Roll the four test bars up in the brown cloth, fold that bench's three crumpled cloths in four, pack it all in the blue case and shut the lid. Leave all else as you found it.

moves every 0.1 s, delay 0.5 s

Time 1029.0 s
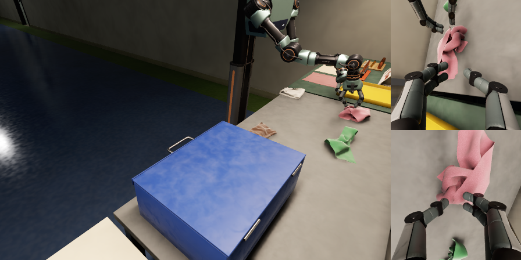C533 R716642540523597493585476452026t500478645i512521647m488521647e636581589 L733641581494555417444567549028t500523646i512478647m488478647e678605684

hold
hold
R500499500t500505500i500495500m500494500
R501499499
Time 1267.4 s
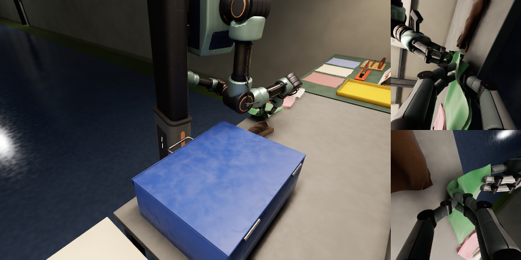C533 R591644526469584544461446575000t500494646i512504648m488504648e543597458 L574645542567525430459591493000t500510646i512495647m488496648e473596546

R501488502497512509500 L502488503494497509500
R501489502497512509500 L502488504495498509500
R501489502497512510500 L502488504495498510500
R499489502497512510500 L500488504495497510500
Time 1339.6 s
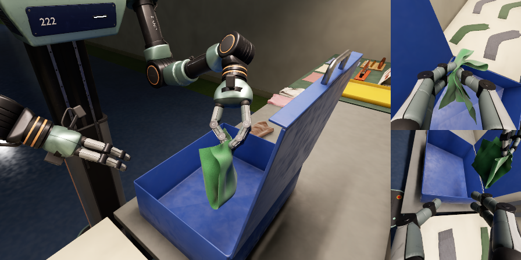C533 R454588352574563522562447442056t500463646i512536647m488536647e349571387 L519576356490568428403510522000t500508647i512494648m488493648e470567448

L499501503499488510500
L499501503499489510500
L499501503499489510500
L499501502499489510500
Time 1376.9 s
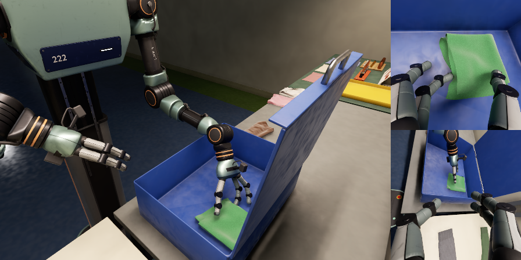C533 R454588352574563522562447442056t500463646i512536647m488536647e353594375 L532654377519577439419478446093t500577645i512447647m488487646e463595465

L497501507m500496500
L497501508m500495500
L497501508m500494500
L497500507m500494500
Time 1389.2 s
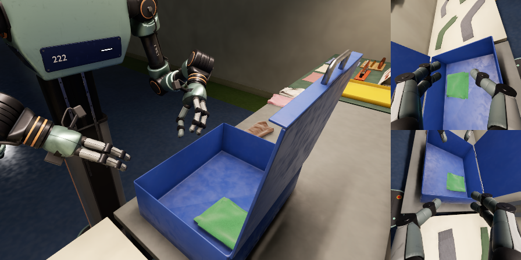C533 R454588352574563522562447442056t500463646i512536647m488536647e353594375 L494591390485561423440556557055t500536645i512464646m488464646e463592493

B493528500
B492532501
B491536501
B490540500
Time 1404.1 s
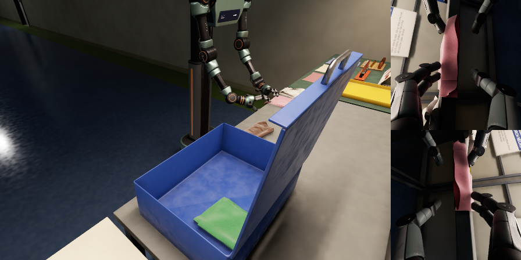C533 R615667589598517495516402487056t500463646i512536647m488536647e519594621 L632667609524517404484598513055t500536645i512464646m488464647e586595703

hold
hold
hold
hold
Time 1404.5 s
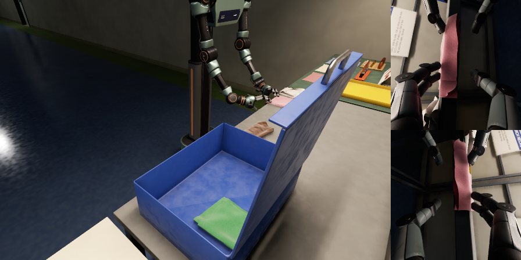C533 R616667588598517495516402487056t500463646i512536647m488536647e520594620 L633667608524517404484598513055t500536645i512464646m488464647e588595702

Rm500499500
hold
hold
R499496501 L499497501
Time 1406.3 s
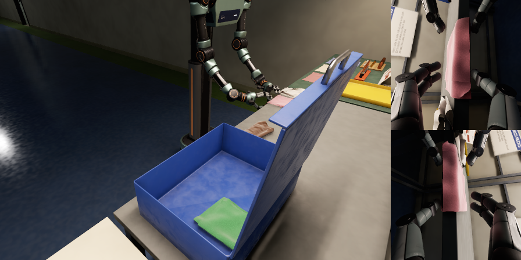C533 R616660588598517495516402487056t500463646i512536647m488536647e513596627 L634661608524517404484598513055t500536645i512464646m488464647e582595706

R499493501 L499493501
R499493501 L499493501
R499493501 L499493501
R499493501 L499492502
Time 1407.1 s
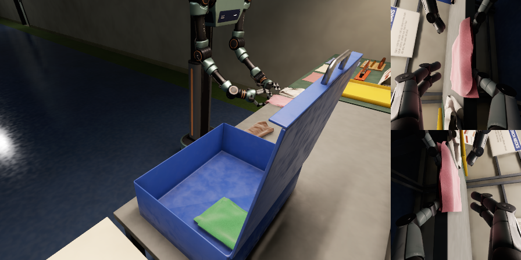C533 R616656589598517495516402487056t500463646i512536647m488536647e510596630 L633656608524517404484598513055t500536645i512464646m488464647e577596709

R500494500 L500494500
R500494500 L500493500
R500494500 L500494500
L500496500
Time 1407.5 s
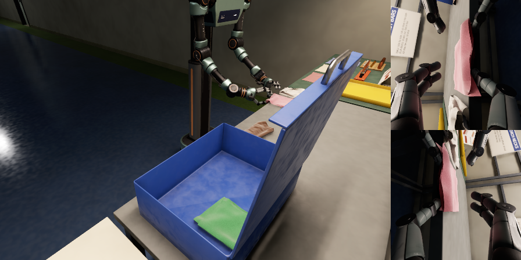C533 R615653589598517495516402487056t500463646i512536647m488536647e508596632 L633653608524517404484598513055t500536645i512464646m488464647e575596710

hold
hold
R498500502 L499500501t500496500i500504500m500504500
R497502503 L499501501i500505500m500505500
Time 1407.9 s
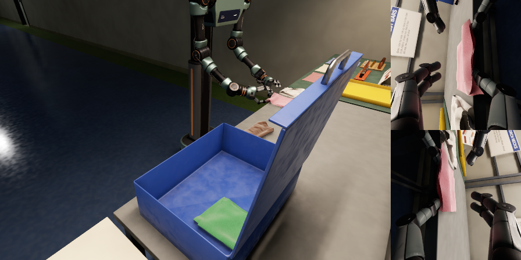C533 R616651588598517495516402487056t500463646i512536647m488536647e507596633 L633651608524517404484598513055t500536645i512464646m488464647e574595711

R496503504 L499501501t500495500m500505500
R496503503 L499501501t500496500i500505500m500505500
R497505503 L499502501t500496500i500505500m500505500
R497507503 L499503501t500496500m500505500
R498508502 L499503501t500496500i500505500m500505500
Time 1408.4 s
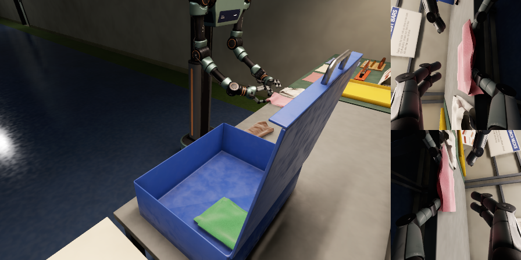C533 R615651589598517495516402487056t500463646i512536647m488536647e507596633 L633651608524517404484598513051t500534645i512466646m488466647e574595711

R498509501 L499502501t500496500i500504500m500505500
R499509501 L498502501t500496500i500504500m500505500
R499509502 L498502501t500496500i500504500m500505500
R499509501 L499502501t500496500i500504500m500505500
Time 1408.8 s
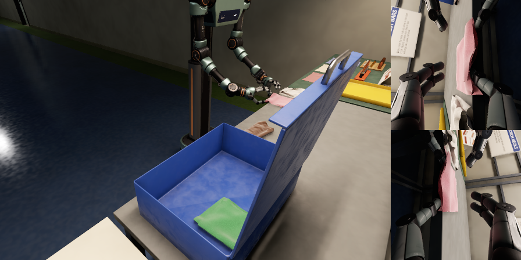C533 R614653590598517495516402486056t500463646i512536647m488536647e507596633 L633652608524517404484598513041t500530645i512472646m488472647e575596711

R499509500 L499502501t500496500i500504500m500505500
R500510500 L499503502t500496500i500504500m500505500
R502509500 L499503501t500496500i500504500m500505500
R502509499 L499502501t500496500i500504500m500505500
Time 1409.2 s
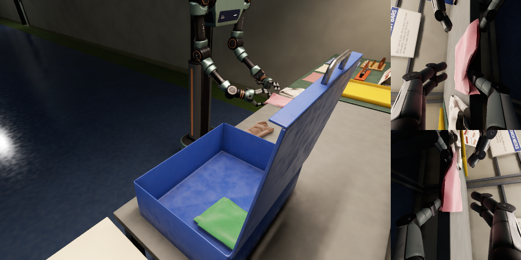C533 R614658590598517495516402487056t500463646i512536647m488536647e509596631 L633654608524517404484598513031t500525645i512476646m488477647e575596710

R502508499 L499502501t500496500i500504500m500505500
R502507498 L499502501t500496500i500504500m500505500
R502504497 L499502501t500496500i500504500m500505500
R503502496 L499502501t500496500i500504500m500505500
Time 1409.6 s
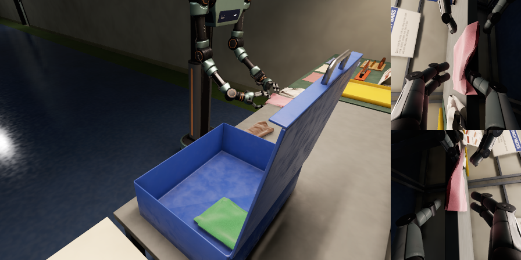C533 R614662590598517495516402487056t500463646i512536647m488536647e512596627 L632655609524517404484598513021t500520645i512481646m488483647e576596710

R504500496 L498502501t500496500i500504500m500505500
R505500496 L499501501t500496500i500504500m500505500
R505500496 L499500501t500496500i500504500m500506500
R504499496 Lt500496500i500504500m500506499
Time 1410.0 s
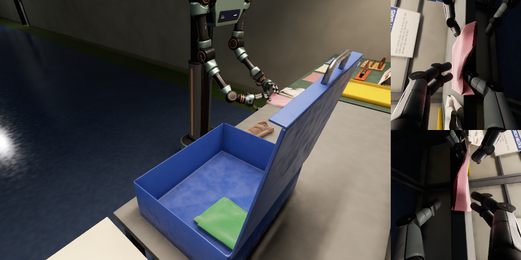C533 R615665589598517495516402487056t500463646i512536647m488536647e516595623 L632656609524517404484598513011t500516645i512485646m488489647e577596710

R504499496 Lt500496500i500505500m500506499
Lt500495500i500505500m500505499
Lt500494500i500505500
Lt500499499i500506500
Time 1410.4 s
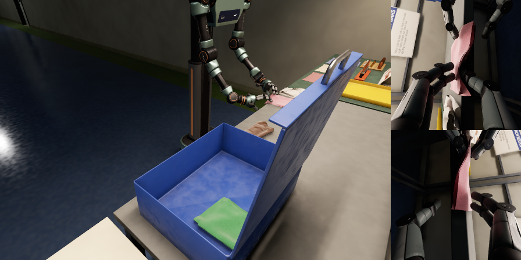C533 R617666587598517495516402487056t500463646i512536647m488536647e520594620 L632657609524517404484598513002t500511645i512490646m488494647e577596709

Li500507499
Lt500489495i500508496m500509496
Lt500478490i500513492m500516492
Lt500469483i500520488m500522487
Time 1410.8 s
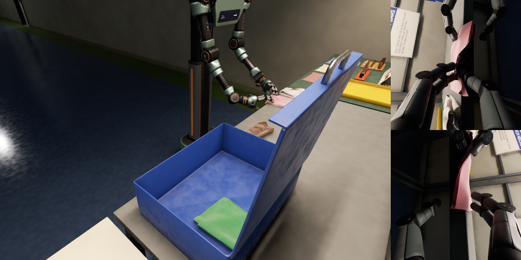C533 R618666586598517495516402487056t500463646i512536647m488536647e521594619 L632657609524517404484598513000t500510647i512492648m488495648e577596709

Lt500468481i500522487m500524486
hold
hold
Lt500469480i500523487m500525485
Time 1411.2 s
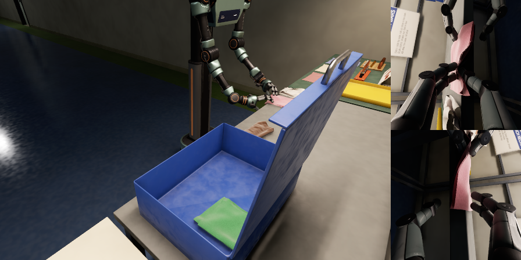C533 R618666586598517495516402487056t500463646i512536647m488536647e521594619 L632657609524517404484598513000t500510646i512495647m488496648e577596709

Lt500468480
Li500524486m500526484
R500497501 Lt500467479
R499494501
R498492501
R498492502
R498492502
R498493502
R498494502
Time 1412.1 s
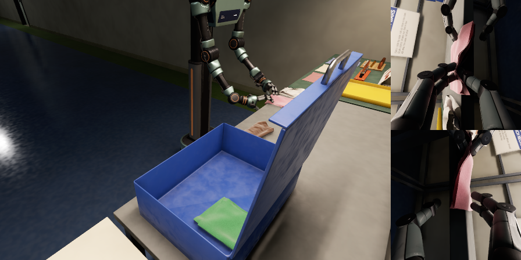C533 R619665586598517495516402487056t500463646i512536647m488536647e520594620 L632657609524517404484598513000t500509646i512495647m488496648e577596709

R497496503
R497496503
R497496503
R497496503
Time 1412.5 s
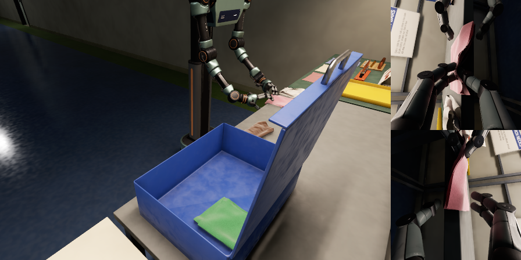C533 R618662586598517495516402487056t500463646i512536647m488536647e516595623 L632657609524517404484598513000t500509646i512495647m488496648e577596709

R497496503
R498495502
R498495502
R499494501
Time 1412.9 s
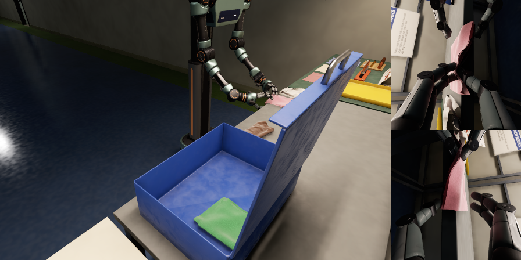C533 R617661587598517495516402487056t500463646i512536647m488536647e514595626 L632657609524517404484598513000t500509646i512495647m488496648e577596709

R499494501
R500493501
R499494501
R499493501
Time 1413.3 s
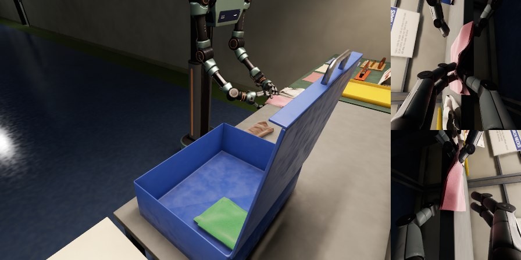C533 R616659588598517495516402487056t500463646i512536647m488536647e512596628 L632657609524517404484598513000t500509646i512495647m488496648e577596709

R499493501
R499493501
R499494501
R499494501
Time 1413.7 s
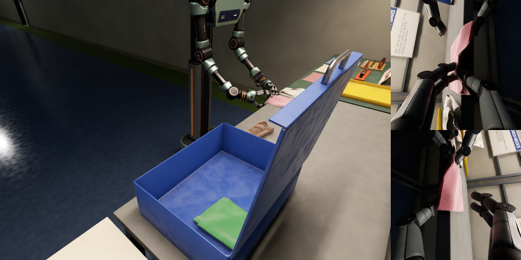C533 R616657588598517495516402487056t500463646i512536647m488536647e511596629 L632657609524517404484598513000t500509646i512495647m488496648e577596709

R499493501
R499493501
R500493500
R500493500
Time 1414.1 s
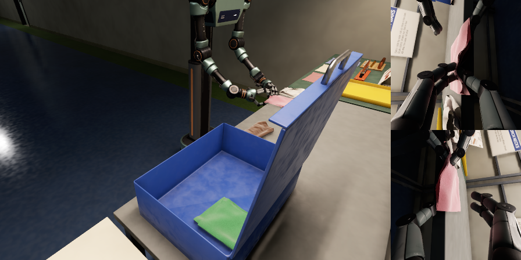C533 R616655588598517495516402487056t500463646i512536647m488536647e509596631 L632657609524517404484598513000t500509646i512495647m488496648e577596709

R499494500
R499496501
hold
hold
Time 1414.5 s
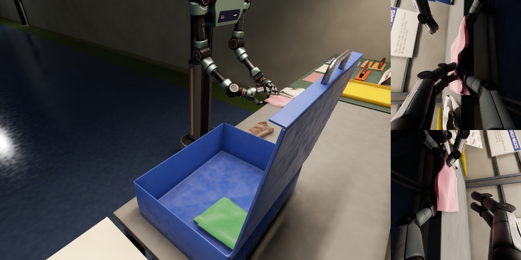C533 R616652589598517495516402487056t500463646i512536647m488536647e508596632 L632657609524517404484598513000t500509646i512495647m488496648e577596709

hold
Rt500505500i500494500m500495500
R499500501
R499502501t500506500m500495500
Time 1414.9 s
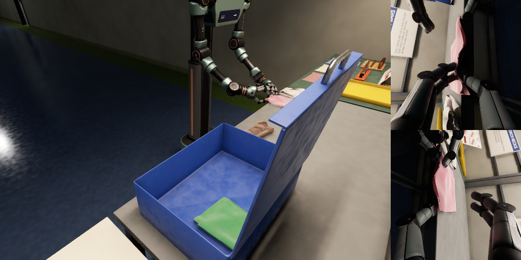C533 R616651589598517495516402487056t500463646i512536647m488536647e507596633 L632657609524517404484598513000t500509646i512495647m488496648e577596709

R499503501t500506500i500494500m500494500
R499502501t500506500i500494500m500494500
R499502501t500506500i500494500m500494500
R499502501t500506500i500494500m500494500
R499503501t500506500i500494500m500494500
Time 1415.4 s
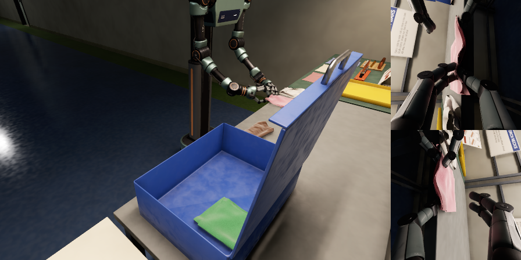C533 R616651589598517495516402487047t500467646i512531647m488532647e507596633 L632657609524517404484598513000t500509646i512495647m488496648e577596709

R498503501t500506500i500494500m500494500
R498503501t500506500i500494500m500494500
R499502501t500506500i500494500m500494500
R499502501t500506500i500494500m500494500
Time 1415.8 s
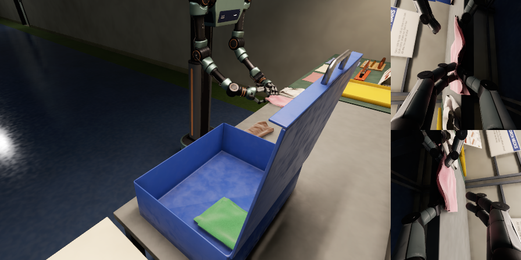C533 R616652589598517495516402487034t500474646i512525647m488525647e508596632 L632657609524517404484598513000t500509646i512495647m488496648e577596709

R499502501t500506499i500494499m500494499
R499502501t500506499i500494499m500494499
R499502501t500506500i500494500m500494500
R499502501t500505500i500495500m500495500
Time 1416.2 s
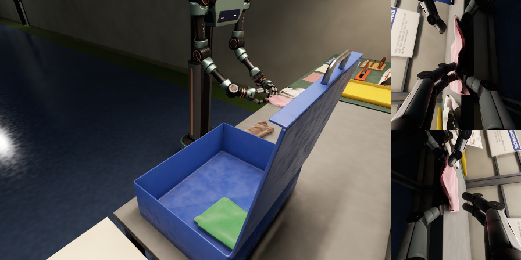C533 R615654589598517495516402487020t500481646i512518647m488519647e508596632 L632657609524517404484598513000t500509646i512495647m488496648e577596709

R499503501t500505500i500495500m500495500
R499503501t500505500i500494500m500495500
R499502501t500505500i500495500m500495500
R499502501t500506500i500494500m500494500
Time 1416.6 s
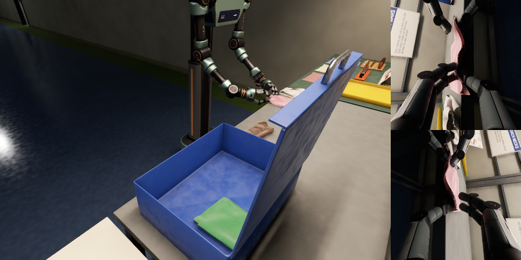C533 R615655589598517495516402487006t500488645i512511647m488512646e509596631 L632657609524517404484598513000t500509646i512495647m488496648e577596709

R499502502t500502499i500493499m500493499
Rt500504498i500495498m500496498
Rt500517492i500486494m500487494
Rt500528484i500479488m500480489
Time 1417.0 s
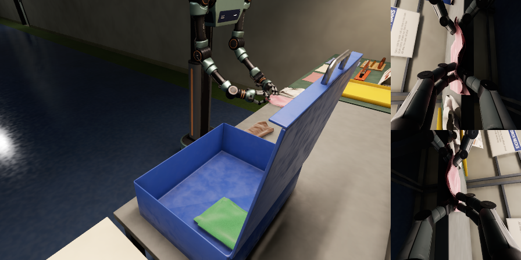C533 R615657589598517495516402487000t500492646i512507648m488508647e510596630 L632657609524517404484598513000t500509646i512495647m488496648e577596709

Rt500535477i500473484m500474485
hold
hold
hold
R501492499502500502500 L501492499502501502500
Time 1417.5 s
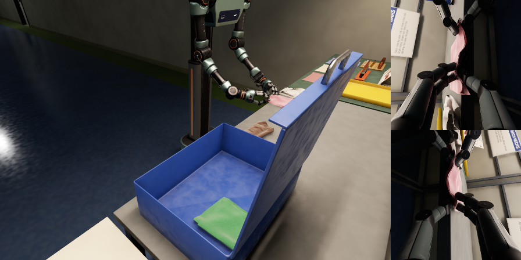C533 R615657590598517495516402487000t500492647i512506648m488506647e510596630 L632657609524517404484598513000t500509646i512495647m488496648e577596709

R503484497504500504500 L504484498503502505500
R504480496504500505500 L505480497504503506500
R504480496504500505500 L505480498504503506500
R504480496505500505500 L506480497504503506500
R506479494506500505500 L507479496504503506500
R508478493506499506500 L508478494505503507500
